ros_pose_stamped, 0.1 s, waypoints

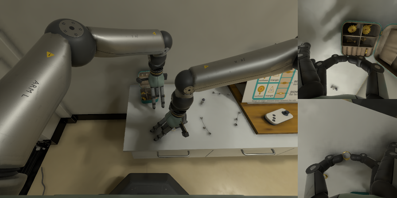R 420 -117 0, -1 0 -100, -35 94 0, 16, tips 0 -19 128, 23 100 131, 0 14 130, -23 101 131. L 604 -35 57, 0 0 -100, 99 15 0, 0, tips 0 10 128, 23 -92 137, 0 -6 130, -23 -92 137. Base. Head 0 50. Camera 131 -1 579, 64 0 -77, 0 -100 0
right_pose: {position: {x: 0.4196, y: -0.1173, z: -0.0003}, orientation: {x: 0.178, y: -0.984, z: -0.001, w: 0.003}}
right_gripper: {position: 0.0157}
right_thumb: {thumb_x: 0.0000, thumb_y: -0.0190, thumb_z: 0.1283}
right_index: {index_x: 0.0230, index_y: 0.1003, index_z: 0.1313}
right_middle: {middle_x: 0.0000, middle_y: 0.0143, middle_z: 0.1296}
right_ring: {ring_x: -0.0230, ring_y: 0.1012, ring_z: 0.1305}
left_pose: {position: {x: 0.6038, y: -0.0349, z: 0.0569}, orientation: {x: 0.652, y: 0.758, z: 0.000, w: 0.003}}
left_gripper: {position: 0.0000}
left_thumb: {thumb_x: 0.0000, thumb_y: 0.0096, thumb_z: 0.1284}
left_index: {index_x: 0.0230, index_y: -0.0924, index_z: 0.1366}
left_middle: {middle_x: 0.0000, middle_y: -0.0059, middle_z: 0.1297}
left_ring: {ring_x: -0.0230, ring_y: -0.0921, ring_z: 0.1372}
base: {forward: 0.0000, left: 0.0000, turn_left: 0.000}
head: {pan: 0.001, tilt: 0.874}

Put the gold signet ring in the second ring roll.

right_pose: {position: {x: 0.4191, y: -0.1177, z: -0.0011}, orientation: {x: 0.176, y: -0.984, z: 0.001, w: 0.003}}
right_gripper: {position: 0.0005}
right_thumb: {thumb_x: 0.0000, thumb_y: -0.0180, thumb_z: 0.1280}
right_index: {index_x: 0.0230, index_y: 0.0973, index_z: 0.1338}
right_middle: {middle_x: 0.0000, middle_y: 0.0121, middle_z: 0.1290}
right_ring: {ring_x: -0.0230, ring_y: 0.0974, ring_z: 0.1339}
left_pose: {position: {x: 0.6037, y: -0.0347, z: 0.0575}, orientation: {x: 0.654, y: 0.757, z: 0.001, w: 0.004}}
left_thumb: {thumb_x: 0.0000, thumb_y: 0.0105, thumb_z: 0.1277}
left_index: {index_x: 0.0230, index_y: -0.0925, index_z: 0.1365}
left_middle: {middle_x: 0.0000, middle_y: -0.0045, middle_z: 0.1287}
left_ring: {ring_x: -0.0230, ring_y: -0.0922, ring_z: 0.1372}
base: {forward: 0.0002, left: 0.0002, turn_left: 0.000}
head: {pan: -0.001, tilt: 0.874}
